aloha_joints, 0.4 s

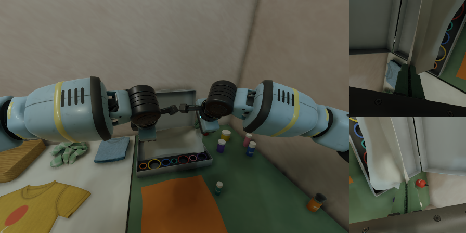R joints 128 36 -85 98 63 -77 -32, 655 -159 1000, 63 5 -77, 77 8 64, 2. L joints 137 16 -97 91 67 -81 -7, 635 37 998, 63 5 -78, -77 -6 -63, 3. Torso joints 345. Base. Head -7 28. Camera 225 -11 1274, 88 -11 -47, -12 -99 0
[2.398, 0.274, -1.687, 1.585, 1.165, -1.416, -0.129, 0.02, 2.236, 0.636, -1.481, 1.717, 1.103, -1.347, -0.552, 0.02, 0.345, 0.000, 0.000, 0.000, -0.124, 0.484]

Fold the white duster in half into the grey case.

[2.343, 0.246, -1.806, 1.541, 0.850, -1.276, -0.010, 0.04, 2.130, 0.623, -1.521, 1.675, 0.764, -1.135, -0.445, 0.05, 0.341, 0.000, 0.000, 0.000, -0.125, 0.484]
